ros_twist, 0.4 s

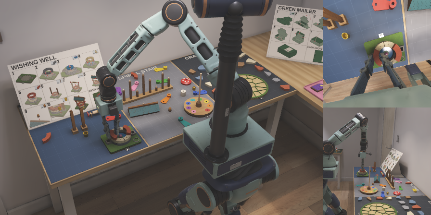R 333 369 867, 0 0 -100, -1 -100 0, 26. Base. Camera -830 766 1957, 69 -38 -62, -48 -88 0

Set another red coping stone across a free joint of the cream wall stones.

twist: {linear: {x: 0.008, y: -0.009, z: 0.048}, angular: {x: 0.00, y: 0.00, z: 0.00}}
gripper: {position: 0.026}
cmd_vel: {linear: {x: 0.000, y: 0.000}, angular: {z: 0.000}}
